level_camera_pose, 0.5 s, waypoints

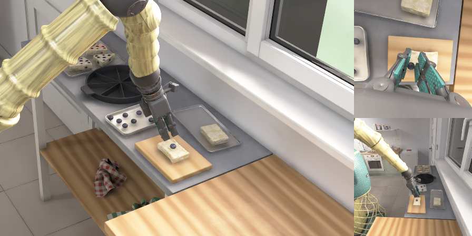R 24 1020 1526, 32 94 14, 36 1 -93, 20. Base. Camera 1105, 3 54 84, 100 -5 0
R506755631532594514536501407020 B500500500

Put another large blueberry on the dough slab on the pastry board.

R506759630533594512535500406019
